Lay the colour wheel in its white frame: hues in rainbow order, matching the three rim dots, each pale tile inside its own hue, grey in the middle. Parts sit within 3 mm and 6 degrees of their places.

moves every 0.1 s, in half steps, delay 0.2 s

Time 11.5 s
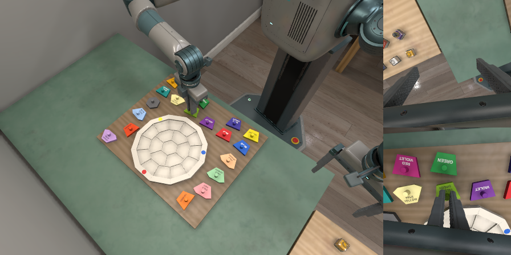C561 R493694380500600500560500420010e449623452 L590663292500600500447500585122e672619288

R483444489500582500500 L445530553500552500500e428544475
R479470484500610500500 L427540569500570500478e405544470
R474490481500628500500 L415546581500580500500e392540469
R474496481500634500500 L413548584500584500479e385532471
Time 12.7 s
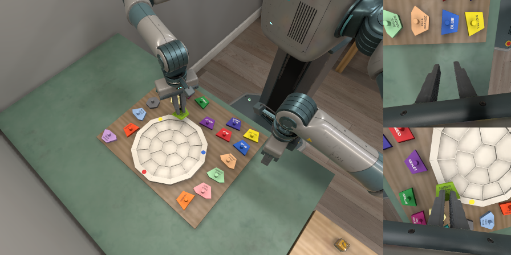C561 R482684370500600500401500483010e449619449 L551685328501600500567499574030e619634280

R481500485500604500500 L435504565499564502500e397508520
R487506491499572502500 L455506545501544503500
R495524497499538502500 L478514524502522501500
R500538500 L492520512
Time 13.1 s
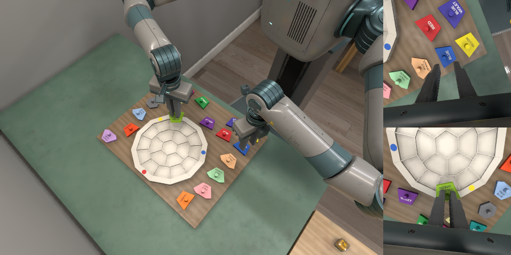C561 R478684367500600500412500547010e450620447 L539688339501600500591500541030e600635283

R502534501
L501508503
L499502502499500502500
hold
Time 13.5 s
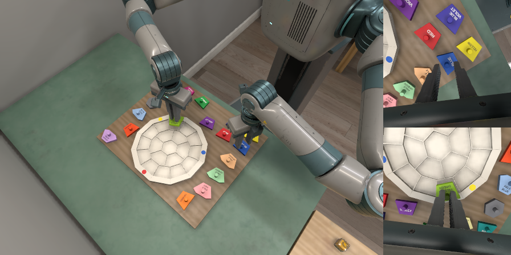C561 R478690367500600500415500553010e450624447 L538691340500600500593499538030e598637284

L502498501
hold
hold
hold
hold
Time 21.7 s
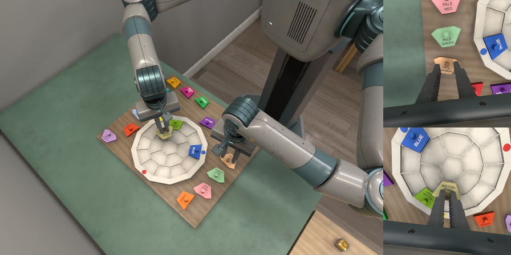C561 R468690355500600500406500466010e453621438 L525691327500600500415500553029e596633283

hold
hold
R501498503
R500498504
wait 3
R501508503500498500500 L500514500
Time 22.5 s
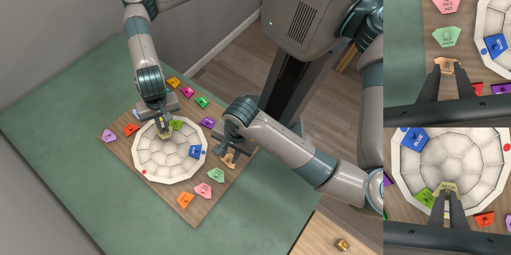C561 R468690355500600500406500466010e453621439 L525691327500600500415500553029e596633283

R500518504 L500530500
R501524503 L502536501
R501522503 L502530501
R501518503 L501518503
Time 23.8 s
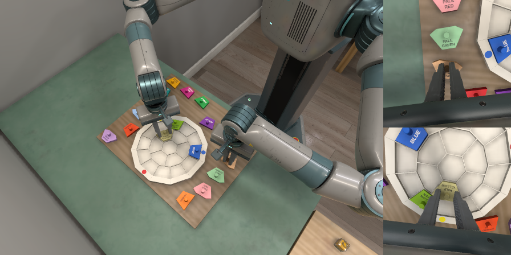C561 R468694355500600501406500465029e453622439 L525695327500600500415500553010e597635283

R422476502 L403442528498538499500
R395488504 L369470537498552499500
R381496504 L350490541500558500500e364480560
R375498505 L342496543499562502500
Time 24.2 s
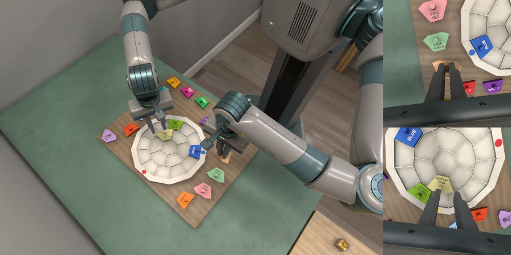C561 R459687355500600501406501465029e452619440 L513684330500600500424500565010e582629288

R376496504 L343496542500562504500
R375496503 L343498542500562504500
R375496503498500503500 L343498542500562504500
R379498503 L348498540498560503500
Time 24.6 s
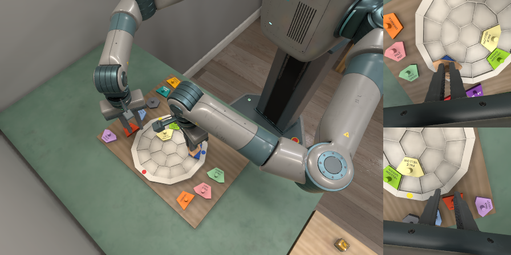C561 R437687356501600501406502465029e453618438 L486683337502600501453500588010e558626301

R405502503 L380502532498548503500
R437506502 L419510522498534503500
R469514499 L460526510
R489518498 L486538503
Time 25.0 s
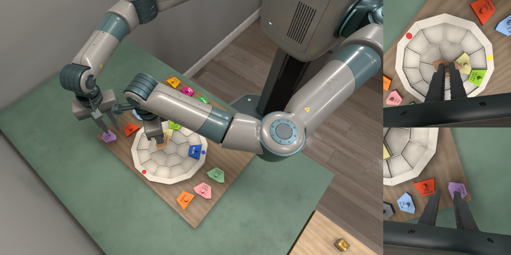C561 R417688356502600500406501465029e456617432 L462684344502600501484499599010e541622318

R500516500 L497534501
hold
R503502502 L503504499499500502500
hold
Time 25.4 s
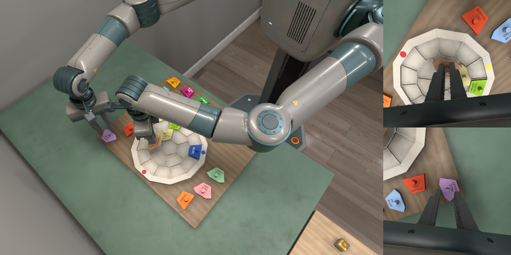C561 R415690356500600500406500465029e456618431 L458689344501600500489500599010e540625320

hold
L503498499
hold
R504498500
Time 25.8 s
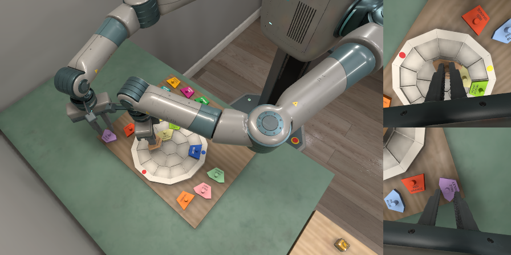C561 R414691356500600500406500465029e456618431 L458690344500600500489500599010e540626319

R506498499
L503498499
hold
hold
R506512499 L503508499
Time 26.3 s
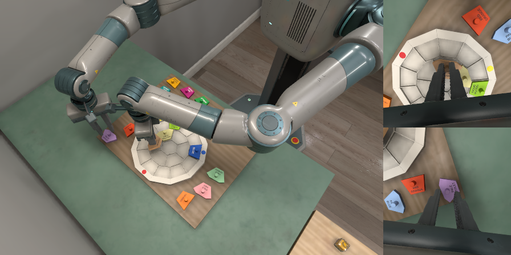C561 R415691356500600500406500465029e456618431 L458690344500600500489500599010e540626319

R507528497 L503518499500502500500
R507534497 L503524499
R506528499 L503522499
R502516501 L504516500e501506503
R503506502500500500471 L503512502500500500519
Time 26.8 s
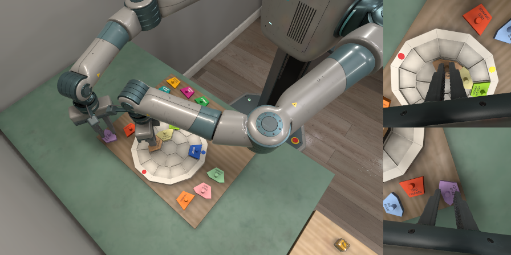C561 R415696355500600500406500465029e457621429 L458693344500600500490500599010e540628320

L504510500
L502504501
R503498502
R503494502 L502496501
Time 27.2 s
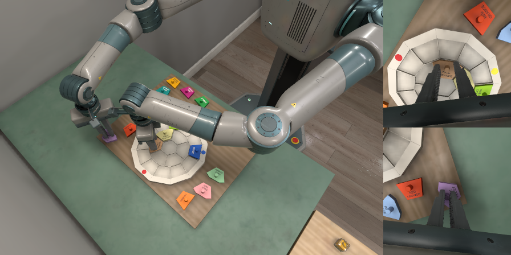C561 R415697355500600500406500465011e458622429 L458695344500600500490500599029e540628320

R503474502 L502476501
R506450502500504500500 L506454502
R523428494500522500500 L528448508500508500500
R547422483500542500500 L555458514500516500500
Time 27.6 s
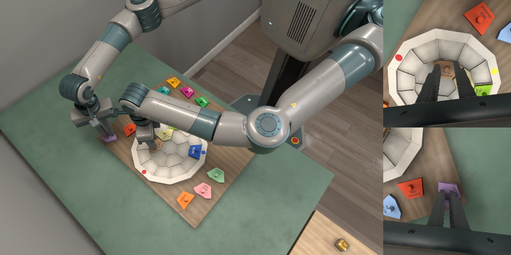C561 R415694355500600500406500466011e457620430 L458692344500600500490500599029e540626320

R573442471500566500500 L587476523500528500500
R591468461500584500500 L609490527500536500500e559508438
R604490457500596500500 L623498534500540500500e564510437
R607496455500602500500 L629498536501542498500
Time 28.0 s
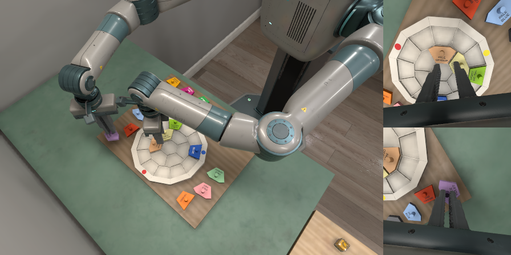C561 R425684351500600500400500499000e456615431 L471687347500600499504501600029e547626311

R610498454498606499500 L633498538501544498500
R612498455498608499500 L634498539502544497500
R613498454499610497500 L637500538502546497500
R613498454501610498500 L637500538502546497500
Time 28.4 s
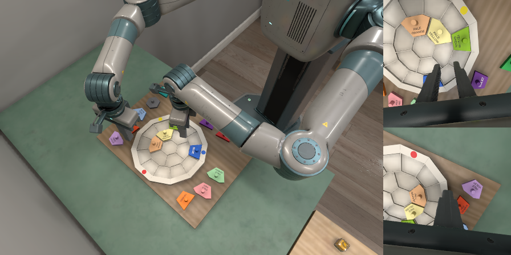C561 R444684342499600500418500558000e458616427 L493687353499600499529501596029e559627301

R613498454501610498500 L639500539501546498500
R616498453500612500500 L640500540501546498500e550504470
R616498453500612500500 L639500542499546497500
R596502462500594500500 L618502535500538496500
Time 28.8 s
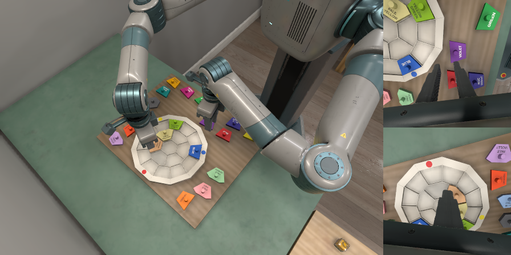C561 R463684334500600500471500596000e463618419 L516687360499600500554501584029e569629294

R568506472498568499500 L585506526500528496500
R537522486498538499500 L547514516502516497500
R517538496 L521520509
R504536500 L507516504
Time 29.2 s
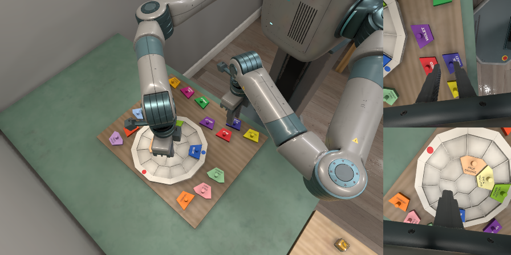C561 R477685328500600500517500599000e468620413 L533688364499600500569501573029e574630292

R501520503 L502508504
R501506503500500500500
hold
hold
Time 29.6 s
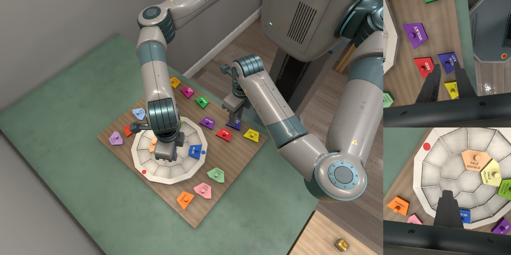C561 R477690328500600500519500598000e469623413 L533691365500600501569500572029e575632292

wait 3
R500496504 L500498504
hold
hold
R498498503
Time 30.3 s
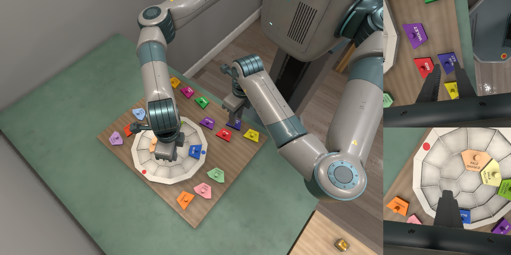C561 R477690328500600500519500598000e468623413 L533691365500600501569499572029e574632292

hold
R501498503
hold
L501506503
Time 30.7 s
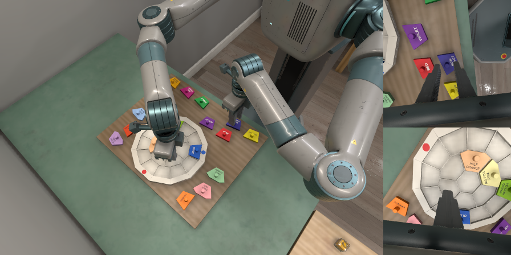C561 R477690328500600500519500598000e468623413 L533691365500600501569499572029e574632292

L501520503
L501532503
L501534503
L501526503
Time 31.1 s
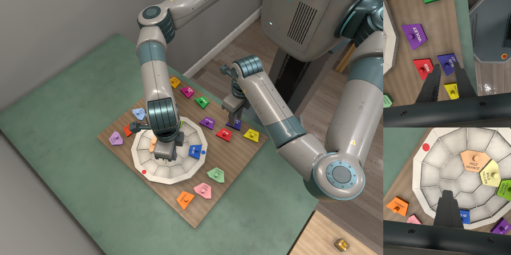C561 R477690328500600500519500598000e468623413 L533693365500600501569499572029e575634292

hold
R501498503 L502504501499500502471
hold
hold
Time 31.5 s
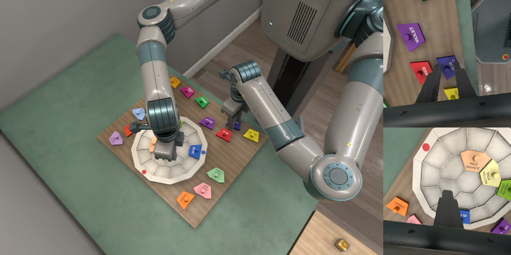C561 R477690328500600500519500598000e468623413 L533697365500600500569500572017e575636292

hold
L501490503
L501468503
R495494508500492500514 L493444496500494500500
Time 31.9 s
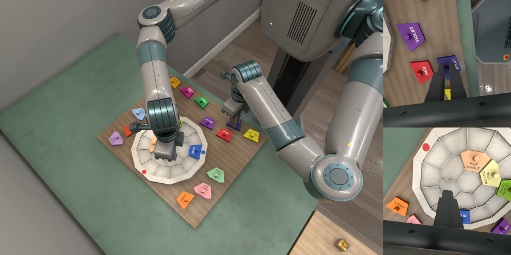C561 R477690328500600500519500598000e468623413 L533697365500600500569500572010e576636292

R478484519500474500507 L479426482498480499500
R457476537500448500504 L457428460498460499500
R431480556500418500500 L431452437501438498500
R411490571500396500511 L414476419500420500500
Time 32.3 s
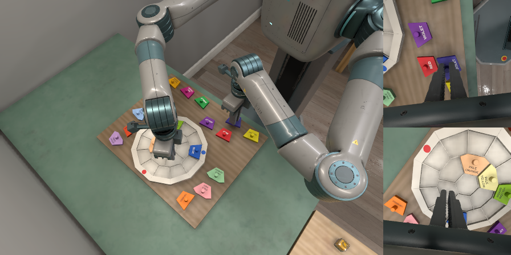C561 R474688330500600500505500600012e466621415 L530686362500600500561500579010e574629291

R401496579500386500500 L405492408500410500500
R402498582500382500506 L401498406497408501500
R403498580500382500500 L403498407497410501500
R404498579500382500500 L405498408496410502500
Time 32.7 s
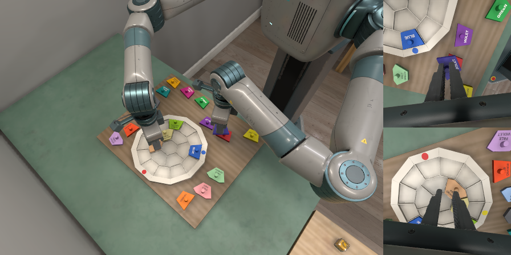C561 R458687343500600500444500583029e458619428 L514683347501600501515499599010e576627290

R405498577500384500500 L406498409498412503500e475494513
R410498573500390500500 L411500412498416503500e471494515
R429502559500414500500 L430504431499434502500e474496514
R452508541500442500500 L454512454499456502500
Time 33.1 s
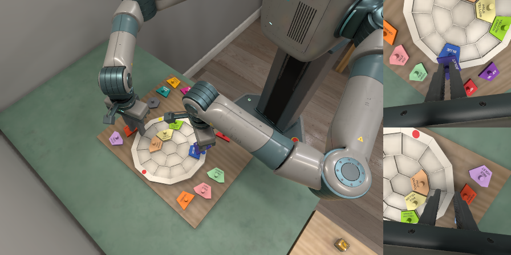C561 R441687356500600500404500528029e452618441 L498683331501600501463500593010e572625292

R479516522500470500500 L476528478496476502500
R494520510 L492540490
R501516503502496501500 L499534497
hold
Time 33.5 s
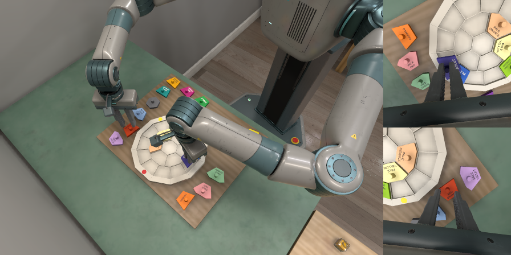C561 R435690361500600500400500502029e450619446 L491687325500600500445500584010e570627293

hold
hold
hold
hold
hold
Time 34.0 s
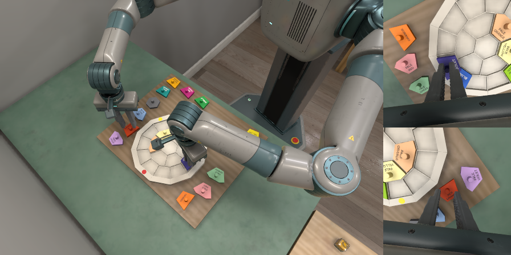C561 R435691361500600500400500501029e450619445 L491690324500600500445500584010e570628293

R503496499
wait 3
R503514499 L503506499
R502530497 L503516499
R504536498 L503522499
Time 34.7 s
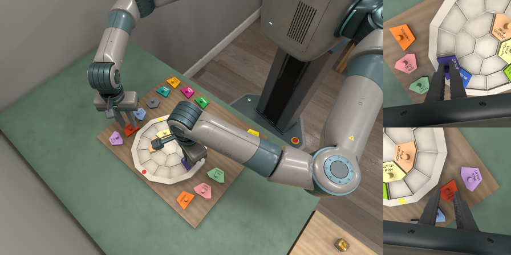C561 R435691361500600500400500501029e450620445 L491690324500600500445500584010e570628293

R503530499 L502522501
R502516501 L502518501
R502506501498500499471 L502512501500500500519
L502506501
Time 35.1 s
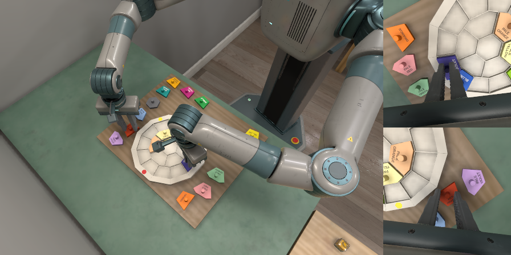C561 R435696360500600500400500501029e451623444 L491694324500600500445500584010e571631294

hold
hold
R501496503 L502494501
R501476503 L502476501
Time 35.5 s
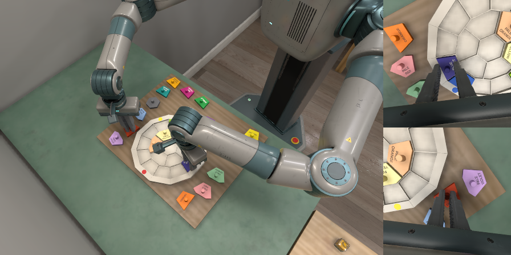C561 R435697360501600500400501501011e451623444 L491695324500600500445500584029e571631294

R503452499499504502500 L502454504500502500500
R506428490499524502500 L507450519500510500500
R514422478502548501500 L516462539500522500500
R522442462503584499500 L527480565500538500500
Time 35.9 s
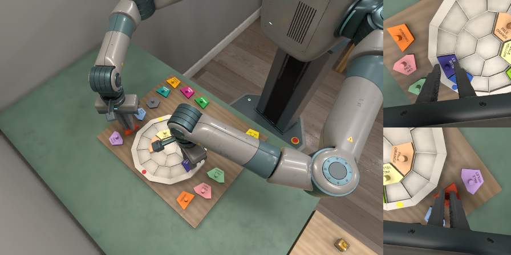C561 R435691360500600499400500506011e450620445 L492690325500600500447500585029e570629293

R529470447501612498500 L534490584500550500500
R533490438500630500500 L538496596500556500500e485500509
R534496436499636502500 L539498601500558500500e481500511
R536498437499636502500 L541498602501560498500
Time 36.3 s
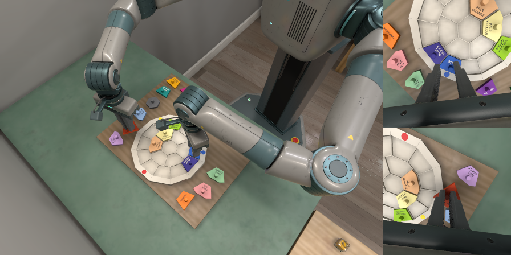C561 R439684352501600500421501561011e454616436 L497687338500600499470501596029e569628294

R536498437499638502500 L541498602501560498500
R534498436500638500500 L541498602501560498500
R533498438500632500500 L539498599503558499500
R526502452500606500500 L531502577503546499500
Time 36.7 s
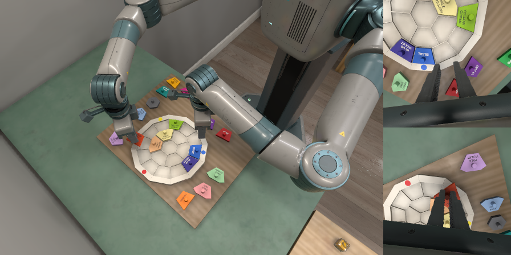C561 R445684340500600500491500600011e460617425 L503687355500600499506501600029e564628297

R518508469499572502500 L523506553501532498500
R510524485499538502500 L512514529
R506538494 L505520515
R503534499
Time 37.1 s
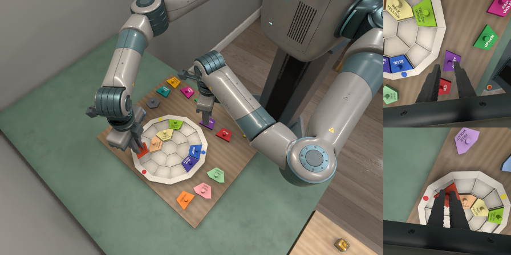C561 R448685333500600500540500591011e464618417 L508688366500600500528500596029e560630301

R502518501 L502508501
hold
hold
hold
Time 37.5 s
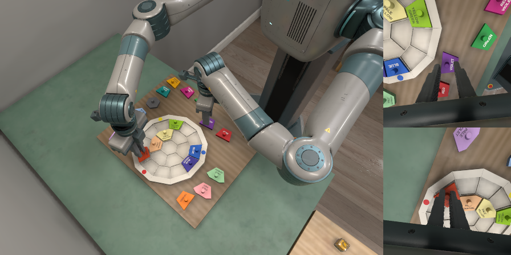C561 R448690333500600500542500591011e465620417 L508691366501600500529500596029e560631301

hold
R500508504 L502514501
R501516506 L502530501
R501522506 L502536501
R502520504 L500528500
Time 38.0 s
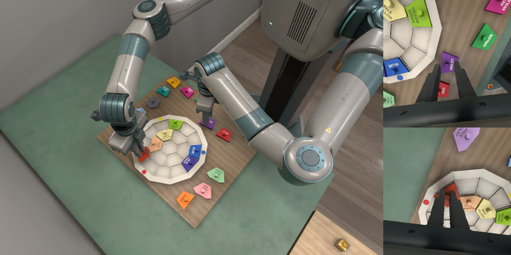C561 R448691333500600500542500591011e465621417 L508692366500600500529500596029e560633301

R501518503 L502516501
R502514501500502500519 L502508501499500502471
R502508501
hold
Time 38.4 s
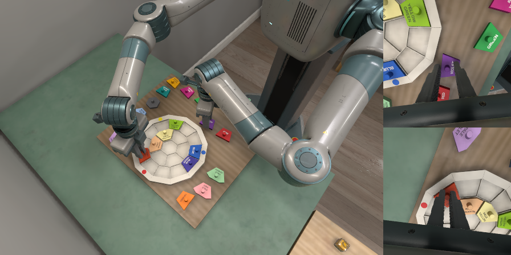C561 R448694333500600500542500591011e465623417 L508697366501600500529500596028e561635301

hold
R502494504 L502494501
R502474504 L502476501
R503454507 L500452500
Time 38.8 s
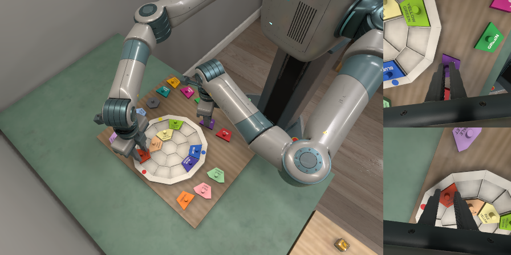C561 R448695333500600500543500590030e465623417 L508697366500600500529500596010e561635301

R507448526 L493430486500492500500
R513460554 L483424468501482498500
R517476592 L467442441501468498500
R522488621 L457470423500458500500
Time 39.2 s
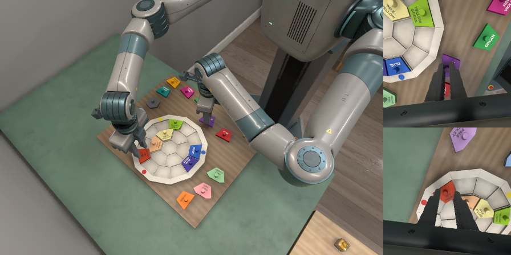C561 R449688337500600500543500590030e462620422 L507687364500600500525500597010e561629300

R526496640 L450490408500452500500e521484482
R532498646501498498500 L447496404499450502500
R534498648 L447496404499450502500
R534498648 L448498403499450502500
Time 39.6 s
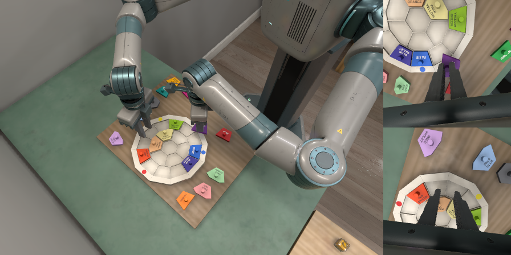C561 R453687359499600499543501590030e451621445 L498684349501600501498499600010e564626297

R531500648 L448498403497450501500
R531500648 L448498403497450501500
R531500648 L447498404497450501500
R532500642 L450498408499452502500
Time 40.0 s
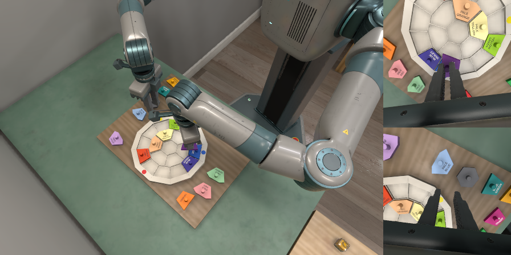C561 R458687384499600499542502591030e445622469 L489683332501600501468500595010e565625296

R527504613 L459502426498462503500
R520508577 L474508448498474503500
R512516541 L487526472499486502500
R506522516 L496540488
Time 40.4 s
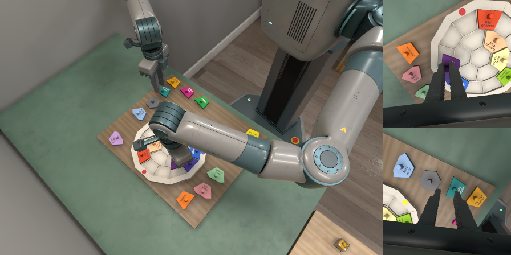C561 R462687404499600499542501591030e445623488 L481684319500600501446500584010e563624297

R504518505 L499534497
L502518501
R502500501 L503504502499500502500
L503498502
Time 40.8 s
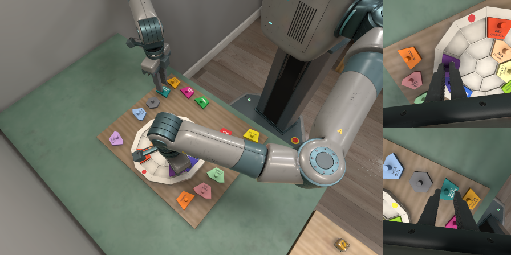C561 R463691406500600500542500591030e446624490 L480690317500600501444500583010e563627298

hold
hold
R501514498 L502508501e496498502
R502530497 L504516500
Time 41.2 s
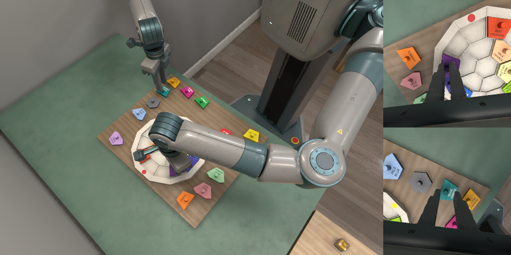C561 R463691407500600500542500591030e446624490 L480690317500600500444500583010e564627297

R502536497 L504522500
R503530499 L504522500
L502518501
R502506501500500500470 L502514501500500500519
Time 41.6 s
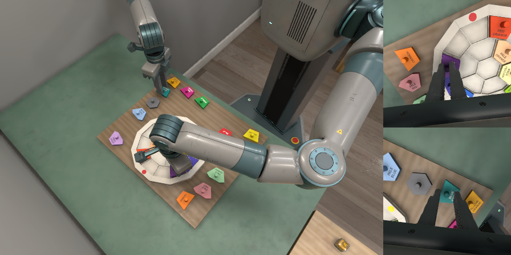C561 R463696406500600500542500591030e446627489 L481693317500600500444500583010e564628297

hold
hold
hold
R503494499 L503496499
